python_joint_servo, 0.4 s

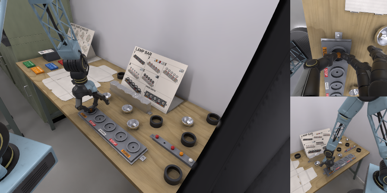R joints 0 27 3 134 -14 15 42, 534 7 897, 8 -4 -100, 90 -43 9, 8, tips 0 -16 174, 30 95 176, 0 16 178, -30 95 176. Torso joints 527. Camera -55 -470 1487, 79 22 -58, 30 -95 4
arm.servo_j([-0.001, 0.464, 0.045, 2.345, -0.249, 0.266, 0.728])
arm.gripper.move(0.008)
arm.move_thumb(0.000, -0.016, 0.174)
arm.move_index(0.030, 0.095, 0.176)
arm.move_middle(0.000, 0.016, 0.178)
arm.move_ring(-0.030, 0.095, 0.176)
torso.move(0.527)

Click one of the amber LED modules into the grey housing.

arm.servo_j([0.045, 0.463, 0.087, 2.330, -0.225, 0.308, 0.695])
arm.gripper.move(0.000)
arm.move_thumb(0.000, -0.006, 0.171)
arm.move_middle(0.000, -0.003, 0.170)
